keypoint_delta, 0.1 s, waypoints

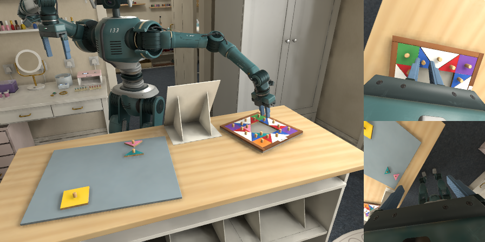R -518 208 1068, 0 100 0, -86 0 51, 110. L 399 557 1164, 25 96 15, 51 0 -86, 23. Base. Camera 613, -2 45 89, 100 4 0

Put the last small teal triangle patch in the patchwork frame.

R500501500 L492492488502499500502500500 B500500500
